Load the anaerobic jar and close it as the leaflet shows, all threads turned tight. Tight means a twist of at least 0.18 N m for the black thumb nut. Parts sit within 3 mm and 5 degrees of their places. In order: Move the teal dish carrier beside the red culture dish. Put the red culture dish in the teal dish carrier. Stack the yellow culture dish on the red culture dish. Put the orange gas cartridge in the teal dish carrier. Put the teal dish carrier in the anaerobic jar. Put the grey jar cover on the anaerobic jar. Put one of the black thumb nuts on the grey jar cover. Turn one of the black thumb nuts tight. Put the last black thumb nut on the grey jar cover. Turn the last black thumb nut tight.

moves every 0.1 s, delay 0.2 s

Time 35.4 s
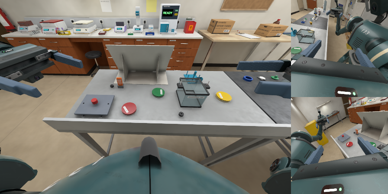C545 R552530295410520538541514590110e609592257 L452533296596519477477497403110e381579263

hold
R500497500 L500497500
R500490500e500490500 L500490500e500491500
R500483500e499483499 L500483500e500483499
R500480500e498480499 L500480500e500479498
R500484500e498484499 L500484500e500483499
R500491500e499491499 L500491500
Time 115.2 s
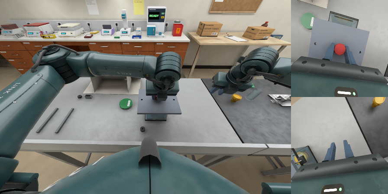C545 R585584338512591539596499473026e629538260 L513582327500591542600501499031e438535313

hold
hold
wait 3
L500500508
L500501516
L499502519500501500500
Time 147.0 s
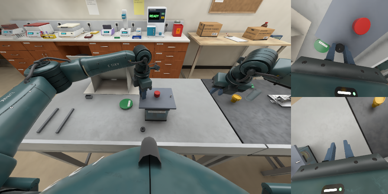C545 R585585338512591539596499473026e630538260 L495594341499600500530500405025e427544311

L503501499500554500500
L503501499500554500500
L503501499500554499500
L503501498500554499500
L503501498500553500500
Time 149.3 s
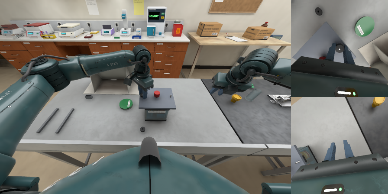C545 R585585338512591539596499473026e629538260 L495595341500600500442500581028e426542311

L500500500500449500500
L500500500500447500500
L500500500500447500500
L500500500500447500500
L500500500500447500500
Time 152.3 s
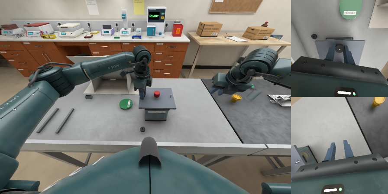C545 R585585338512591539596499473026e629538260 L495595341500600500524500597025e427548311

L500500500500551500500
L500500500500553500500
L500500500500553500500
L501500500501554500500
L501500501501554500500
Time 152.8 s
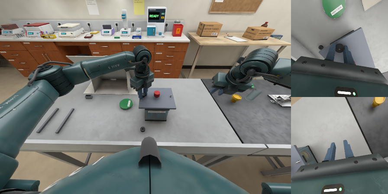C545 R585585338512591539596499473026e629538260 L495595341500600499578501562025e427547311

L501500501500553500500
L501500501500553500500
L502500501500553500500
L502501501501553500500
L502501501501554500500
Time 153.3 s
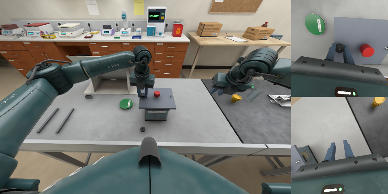C545 R585585338512591539596499473026e630538260 L495595341499600499595501470025e427545311

L503500500500553500500
L503500500500553500500
L503501500500553499500
L503501500500553499500
L503501499500553499500
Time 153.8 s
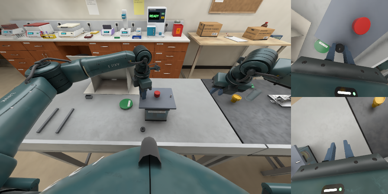C545 R585585338512591539596499473026e630538260 L495595341499600500529500404025e427544311

L503501499500553500500
L503501499500554500500
L503501499500553499500
L503501498500553499500
L503501498500553500500
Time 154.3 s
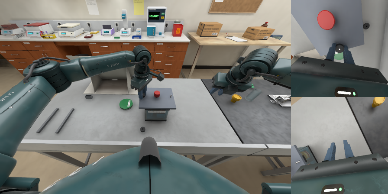C545 R585585338512591539596499473026e630538260 L495595342499600501437500422025e426543311

L503501498500553500500
L502501498500553500500
L502501498499554500500
L502501498499554500500
L502501498500553500500
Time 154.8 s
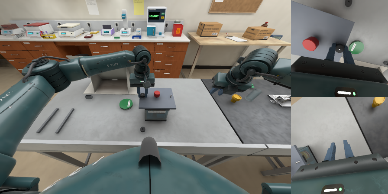C545 R585585338512591539596499473026e630538260 L495595342500600501400500508025e426543311

L501501498500549500500
L501501498500531500500
L501501498500512500500
hold
hold
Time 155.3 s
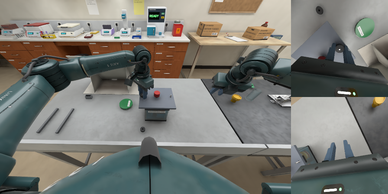C545 R585585338512591539596499473026e629538260 L495595341500600500440500580025e426542311

L500500500
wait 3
L501500499500500500510
L501501498500497500500
L500501499500478500500
L499500500500457500500
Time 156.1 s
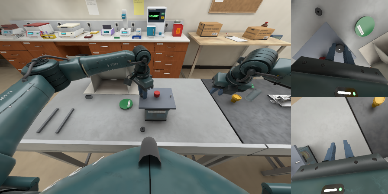C545 R585585338512591539596499473026e629538260 L495595341500600500442500582028e426542311

L500500500499447500500
L500500500499444500500
L500500500500444500500
L500500500500445500500
L500500500500445500500
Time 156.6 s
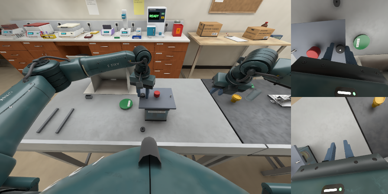C545 R585585338512591539596499473026e629538260 L495595341500600500406500533035e426543311

L500500500500445500500
L500500500500444500500
L500500500500445499500
L500500500500444499500
L500500500500444500500
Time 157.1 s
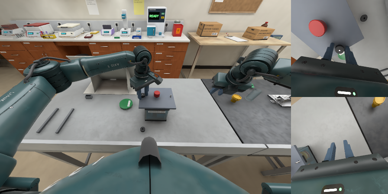C545 R585585338512591539596499473026e629538260 L495595341500600500430500429035e426544311

L500500500500444500500
L500500500500445500500
L500500500500444500500
L500500500500444500500
L500500500500445500500
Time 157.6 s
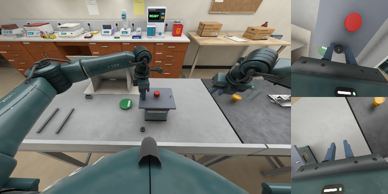C545 R585585338512591539596499473026e629538260 L495595341500600500524501403035e426545311

L500500500499445500500
L500500500499444499500
L500501500500444500500
L500501500500445500500
L500500499500444500500
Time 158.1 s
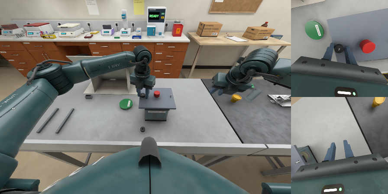C545 R585585338512591539596499473026e629538260 L495595341500600499595500469035e427546311

L500500500500444500500
L500500500500445500500
L500500500499445500500
L500500500499448500465
L500500500500466500500
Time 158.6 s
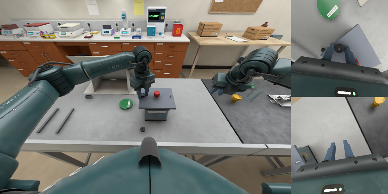C545 R585585338512591539596499473026e629538260 L495595341500600500582500557035e427547311

L500500500500490500500
L500500500500518500500
L500500500500540500500
L500500500500550500500
L500500500500552500500
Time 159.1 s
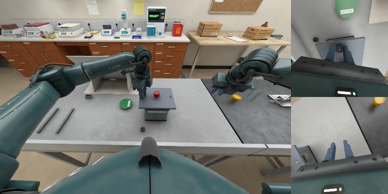C545 R585585338512591539596499473026e629538260 L495595341500600500546500589025e427548311

L501500500500552500500
L501500500500552500500
L501501500500552500500
L501501500500552500500
L502501500500552500500
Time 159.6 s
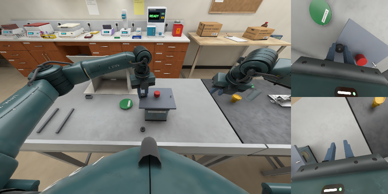C545 R585585338512591539596499473026e630538260 L495595341499600499599501516024e427547311

L502501500500552500500
L502501500500553500500
L502501500500553500500
L502501500500552500500
L503501500500552500500
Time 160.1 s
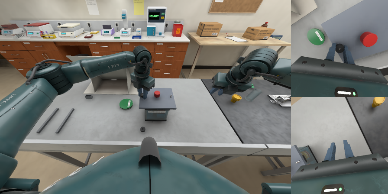C545 R585585338512591539596499473026e630538260 L495595341499600500571500429025e427545311

L503501500500552500500
L503501499500552500500
L503501499500552500500
L503501499500552500500
L503501499500552500500
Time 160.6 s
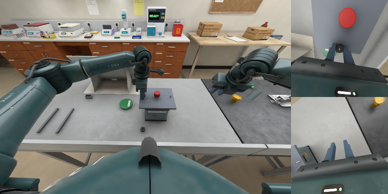C545 R585585338512591539596499473026e630538260 L495595341499600500484500401025e427544311

L503501499500550499500
L503501498500541499500
L502501498500532500500
L502502498500527500500
L502502498500526500500
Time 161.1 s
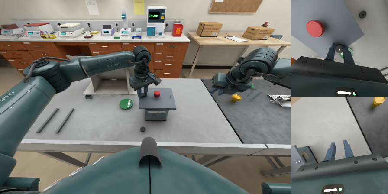C545 R585585338512591539596499473026e630538260 L495595342500600500417500444024e426543311

L502502498500526500500
L502502499499524499500
L502502500499516499500
hold
hold
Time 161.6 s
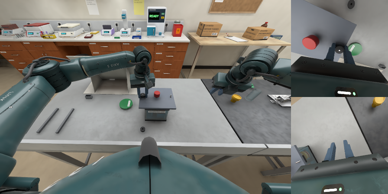C545 R585585338512591539596499473026e629538261 L495595341499600501401500489026e426543311

L502502501501510499500
L502502501501518499500
L502502501500514500500
hold
hold
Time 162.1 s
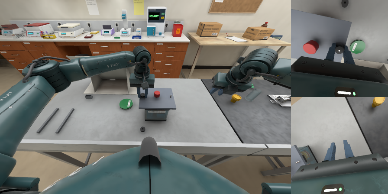C545 R585584338512591539596499473026e630538261 L495595341500600500401500511025e426543312

hold
L501500501500500500500
hold
hold
hold
L500500500
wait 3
L500500500500500500516
hold
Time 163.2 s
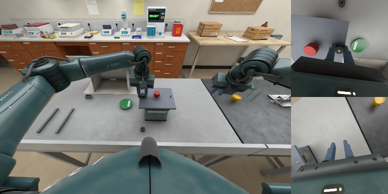C545 R585585338512591539596499473026e629538260 L495595341499600499401499516024e426543311

hold
hold
hold
hold
R493500494499492500526 L501488501
R485500487498483501500 L500476501500498499500
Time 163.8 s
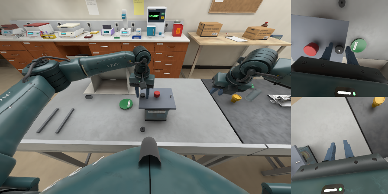C545 R585585338512591539596499473026e629538260 L495595341499600499401500516040e426543311

R477499480497475501500 L497473499499492499500
R472499476496469500500 L491478498498485500500
R469499474496465499500 L486483499497476500500
R469501474496464499500 L483487499496470500500
R468502474496464498500 L480490498495466499500
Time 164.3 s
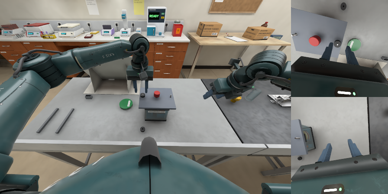C545 R575584329496593536599499514052e631538257 L492584341500600498400500500040e425538311

R468503476496464497500 L480492498495465498500
R467504478496464497500 L480494499495465498500
R467505479496464497500e492496519 L480496499496465498500
R467506481497465496500 L481497499497465497500
R466507484498465496500 L481497499497465496500
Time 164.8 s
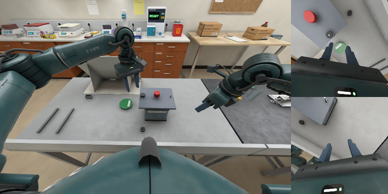C545 R558586316480596520569499572052e630539259 L482580340506599491419500441040e415537308

R465509485498465496500 L480498500497465496500
R465510486499465496500 L480500500497465496500
R466510488500465496500 L480500500498465495500
R466511489500464496500 L480500501499465495500e472500481
R466511490500464495500 L479500502500465496500
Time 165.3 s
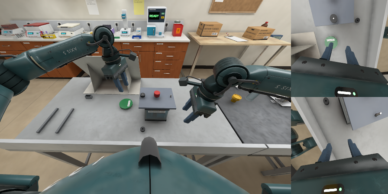C545 R539590307480598503511499599052e622538275 L472579339518598495472500404040e402539302

R467512491501465495500 L479500502500465496500
R467513494502465496500e464502533 L479500502501465495500
R467513496503465497500e463501529 L479501502501465495500
R468514500503465497500 L478502502502465496500
R469516503503464497500 L478503502502464496500
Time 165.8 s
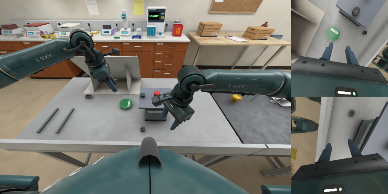C545 R523596302489599494452500588052e604540294 L462579340525596509530501405040e388540291

R470517506504465497500 L478504502503465496500
R470517508505465498500 L477505502503465497500
R470517510504466499500 L477506502504465498500
R472517511504468499500 L477506502504465498500
R478514510504474500500 L478507501504466498500e493497490
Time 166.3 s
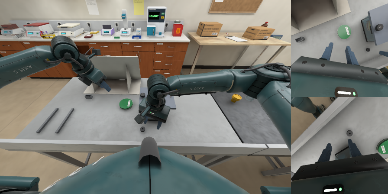C545 R507604304498600496409500540052e583542306 L450580341520594529582500442040e379540281

R485510506503482500500e491502503 L479507500504468499500e496498494
R493505503501491500500e492499502 L484505500503474499500
Re497498501 L489504501502482500500
L494502501501491500500
L498500500
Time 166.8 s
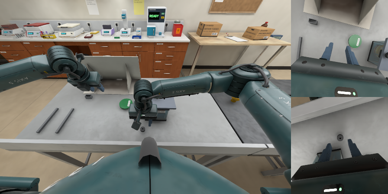C545 R497610308500600500400500500052e571544309 L439584341501591542600500497040e376541276

hold
hold
hold
R499510501
R497521502499501499500
R498526502
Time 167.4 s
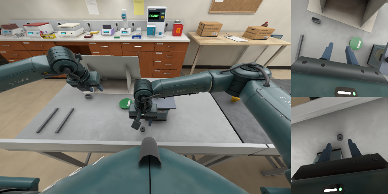C545 R497610308500600500400500501052e571544309 L437584341497590543600500505040e376541276

R499526501499500499500
R500524500
R500521500
R500512500
R500504500
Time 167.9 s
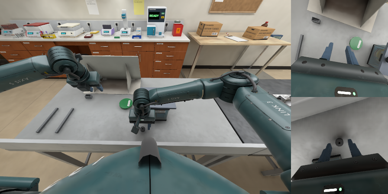C545 R496622309501600499400501501052e569551309 L437584342497590543600500505040e376541276

hold
R500500500500500500467
hold
hold
hold
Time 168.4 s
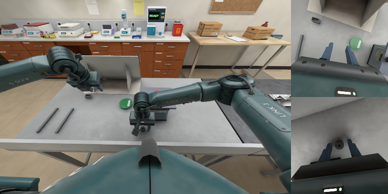C545 R496625309501600499400501501051e569552309 L437584342498590543600500505040e376541276

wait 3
R500500500500500500493
hold
hold
R500500500500500500504
hold
hold
R500487499
R500474497
R499462491
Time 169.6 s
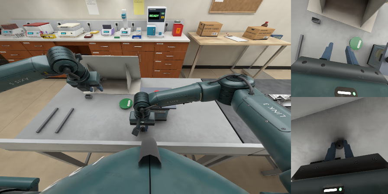C545 R496625309501600499400501501025e568552309 L437584342498590543600500505040e376541276

R500457484
R501456480
R503458480
R508463488
R516468499
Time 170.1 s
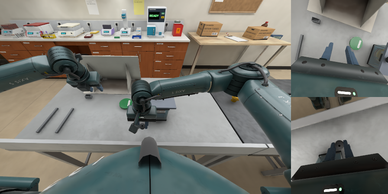C545 R496606303501600499400501501025e570542309 L437584342498590543600500505040e376541276

R526473513
R533477524
R536482531
R537487534
R536490536
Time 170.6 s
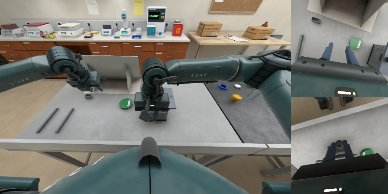C545 R506589305501600499400501501025e581534306 L437584342498590543600500505040e376541276

R535492538
R532495540501501500500
R529498543e511499494
R524501544e502499499
R519505544e495500503
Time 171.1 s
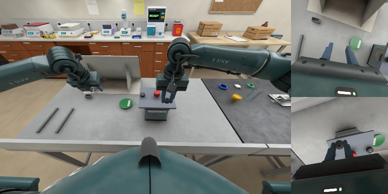C545 R525584325500600498400500502025e595533300 L437584342498590543600500505040e376541276

R511507536
R504506526
R500504513
hold
hold
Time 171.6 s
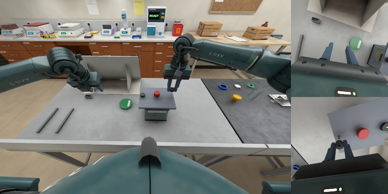C545 R533587345500600498400501502025e594534301 L437584341497590543600500505040e376541276

R500500500
hold
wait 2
R500502494
R500504490
R500504489
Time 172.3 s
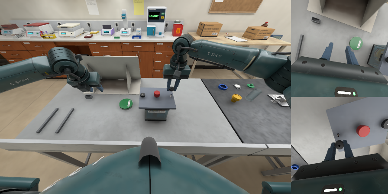C545 R533587346501600499400501502025e593534301 L437584342498590543600500505040e376541276

R500503491
R500502494
hold
hold
hold
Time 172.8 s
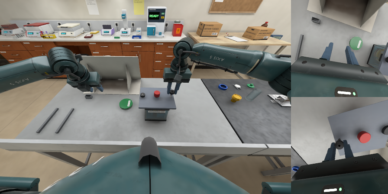C545 R533589341501600499400501502025e595535300 L437584342498590543600500505040e376541276

R500502500
R500504500
R500506500
R500506500
R500505501
R500506501
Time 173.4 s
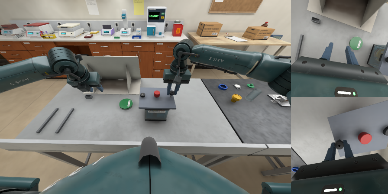C545 R533590341501600499400501502025e595536300 L437584342498590543600500505040e376541276

R500505500
R500504500
R500503500
R500503500
R500503500
